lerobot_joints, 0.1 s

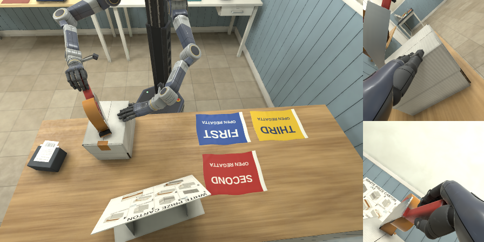R joints 37 75 -93 72 45 15 29, 692 -37 1137, 63 57 -53, 36 40 85, 16, tips 16 32 124, 21 63 126, 4 63 125, -12 56 122, -28 58 109. L joints 28 68 -63 33 106 -69 -79, 662 181 956, 9 -22 -97, -36 90 -24, 30, tips 55 -104 75, 27 -143 98, 5 -154 101, -17 -145 98, -40 -124 84. Torso joints 645. Base. Camera 1113 524 1745, -53 -13 -84, -29 96 3
{"right_j1.pos": 37.0, "right_j2.pos": 75.1, "right_j3.pos": -93.4, "right_j4.pos": 71.6, "right_j5.pos": 44.9, "right_j6.pos": 14.9, "right_j7.pos": 29.1, "right_grip.pos": 17, "right_thumb_x.pos": 15.5, "right_thumb_y.pos": 31.6, "right_thumb_z.pos": 123.7, "right_index_x.pos": 21.5, "right_index_y.pos": 62.8, "right_index_z.pos": 125.9, "right_middle_x.pos": 4.0, "right_middle_y.pos": 62.5, "right_middle_z.pos": 124.9, "right_ring_x.pos": -12.4, "right_ring_y.pos": 56.1, "right_ring_z.pos": 122.1, "right_little_x.pos": -28.0, "right_little_y.pos": 58.2, "right_little_z.pos": 109.1, "left_j1.pos": 28.4, "left_j2.pos": 68.1, "left_j3.pos": -63.2, "left_j4.pos": 33.4, "left_j5.pos": 105.6, "left_j6.pos": -69.0, "left_j7.pos": -79.0, "left_grip.pos": 31, "left_thumb_x.pos": 55.1, "left_thumb_y.pos": -103.8, "left_thumb_z.pos": 74.7, "left_index_x.pos": 26.8, "left_index_y.pos": -142.9, "left_index_z.pos": 97.9, "left_middle_x.pos": 4.5, "left_middle_y.pos": -153.9, "left_middle_z.pos": 101.1, "left_ring_x.pos": -17.4, "left_ring_y.pos": -144.5, "left_ring_z.pos": 97.9, "left_little_x.pos": -40.2, "left_little_y.pos": -123.9, "left_little_z.pos": 84.2, "t1.pos": 645.4, "forward.pos": 0.0, "left.pos": 0.0, "turn_left.pos": 0.0}

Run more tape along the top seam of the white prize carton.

{"right_j1.pos": 35.8, "right_j2.pos": 67.5, "right_j3.pos": -84.1, "right_j4.pos": 74.8, "right_j5.pos": 43.6, "right_j6.pos": 6.0, "right_j7.pos": 20.2, "right_grip.pos": 1, "right_thumb_x.pos": 20.6, "right_thumb_y.pos": 62.9, "right_thumb_z.pos": 109.7, "right_index_x.pos": 19.6, "right_index_y.pos": 34.8, "right_index_z.pos": 112.9, "right_middle_x.pos": 4.1, "right_middle_y.pos": 52.6, "right_middle_z.pos": 120.9, "right_ring_x.pos": -12.4, "right_ring_y.pos": 56.0, "right_ring_z.pos": 122.0, "right_little_x.pos": -28.0, "right_little_y.pos": 58.2, "right_little_z.pos": 109.1, "left_j1.pos": 27.7, "left_j2.pos": 68.4, "left_j3.pos": -64.0, "left_j4.pos": 32.6, "left_j5.pos": 104.7, "left_j6.pos": -69.1, "left_j7.pos": -78.5, "left_grip.pos": 27, "left_thumb_x.pos": 54.3, "left_thumb_y.pos": -104.2, "left_thumb_z.pos": 74.8, "left_index_x.pos": 26.8, "left_index_y.pos": -143.9, "left_index_z.pos": 94.9, "left_middle_x.pos": 5.1, "left_middle_y.pos": -148.4, "left_middle_z.pos": 107.2, "left_ring_x.pos": -17.0, "left_ring_y.pos": -143.8, "left_ring_z.pos": 98.7, "left_little_x.pos": -40.4, "left_little_y.pos": -125.2, "left_little_z.pos": 83.1, "t1.pos": 645.0, "forward.pos": -0.2, "left.pos": 0.0, "turn_left.pos": 0.0}
